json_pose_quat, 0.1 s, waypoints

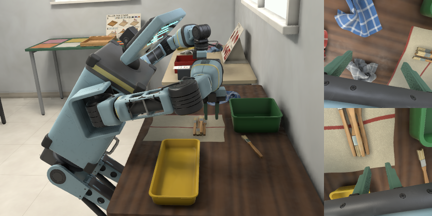R 481 -46 97, 0 0 -100, 100 8 0, 32. L 440 333 180, 0 0 -100, 0 -100 0, 110. Base. Camera 466 -1376 645, -13 93 -35, 99 12 -6
{"right": {"position": [0.481, -0.046, 0.097], "rotation": [0.002, -0.680, -0.733, -0.001], "gripper": 0.032}, "left": {"position": [0.440, 0.333, 0.180], "rotation": [0.000, 1.000, 0.001, 0.000], "gripper": 0.110}, "base": [0.000, 0.000, 0.000]}

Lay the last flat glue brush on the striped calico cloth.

{"right": {"position": [0.523, -0.102, 0.098], "rotation": [0.003, -0.657, -0.754, 0.000]}, "left": {"position": [0.441, 0.333, 0.180]}}
